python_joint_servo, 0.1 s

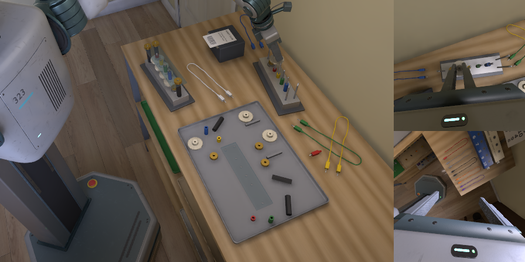R joints 22 131 -9 118 131 -87 15, 331 -502 1228, 0 0 -100, 0 -100 0, 128. L joints 103 69 -120 96 -111 58 64, 648 576 898, 37 20 -91, 48 -88 0, 18. Torso joints 700. Base. Camera 643 -458 1789, -17 57 -80, 97 26 -2
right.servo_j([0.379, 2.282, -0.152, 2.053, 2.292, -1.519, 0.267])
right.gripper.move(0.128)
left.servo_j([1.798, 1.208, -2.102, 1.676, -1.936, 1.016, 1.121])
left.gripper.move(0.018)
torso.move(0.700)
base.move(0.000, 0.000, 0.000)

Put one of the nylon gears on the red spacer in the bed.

right.servo_j([0.378, 2.282, -0.151, 2.052, 2.292, -1.519, 0.267])
left.servo_j([1.740, 1.193, -2.108, 1.656, -1.969, 0.963, 1.151])
left.gripper.move(0.000)
